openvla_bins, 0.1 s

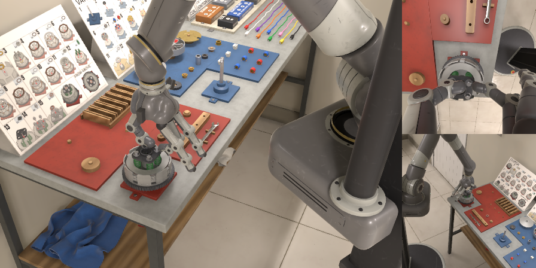R -111 34 1179, 0 79 62, 90 27 -34, 11, tips 0 -18 158, 30 111 168, 0 16 160, -30 111 167. Base. Camera 862, 1 -79 -61

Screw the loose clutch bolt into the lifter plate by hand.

129 128 128 129 97 104 20 128 128 128 128 130 126 128 128 128 128 131 126 128 128 128
